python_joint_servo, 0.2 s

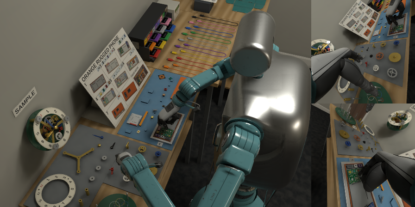R joints 35 29 -59 122 24 -75 27, 384 -34 45, 0 0 -100, 74 67 0, 0, tips 21 44 80, 17 49 125, 6 43 74. L joints 22 73 -20 123 76 -59 -3, 422 302 150, 0 0 -100, -77 64 0, 96, tips 15 12 123, 21 -106 124, 4 -106 125. Torso joints 318. Base. Camera 88 891 1253, 24 -64 -73, -94 -34 -1
right.servo_j([0.616, 0.506, -1.037, 2.132, 0.426, -1.301, 0.478])
right.gripper.move(0.000)
right.move_thumb(0.021, 0.044, 0.080)
right.move_index(0.017, 0.049, 0.125)
right.move_middle(0.006, 0.043, 0.074)
left.servo_j([0.386, 1.274, -0.344, 2.143, 1.329, -1.031, -0.054])
left.gripper.move(0.096)
left.move_thumb(0.015, 0.012, 0.123)
left.move_index(0.021, -0.106, 0.124)
left.move_middle(0.004, -0.106, 0.125)
torso.move(0.318)
base.move(0.000, 0.000, 0.000)

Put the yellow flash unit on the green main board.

right.servo_j([0.618, 0.505, -1.036, 2.134, 0.427, -1.305, 0.480])
right.move_thumb(0.021, 0.045, 0.080)
right.move_middle(0.006, 0.043, 0.075)
